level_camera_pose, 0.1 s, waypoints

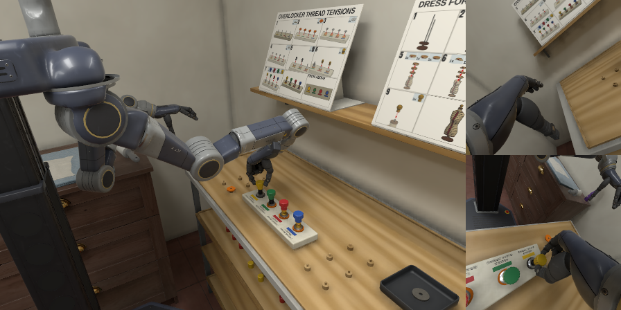R 48 503 890, 0 100 0, -91 0 41, 14, tips 15 26 124, 15 66 125, 7 45 63, -10 43 56, -22 42 51. L -232 388 1188, 45 87 21, -78 50 -37, 96, tips 15 12 123, 21 -106 124, 4 -106 125, -13 -107 122, -28 -104 102. Base. Camera 589, -3 41 91, 100 8 0
R512626472500600500409500541014t500500500i500500500m500500500r500500500l500500500 L442597547545587521422550463096t500500500i500500500m500500500r500500500l500500500 B500500500

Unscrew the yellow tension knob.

R512626472500600500453500589021t501497500i501505500 L442597547544587521421549463096
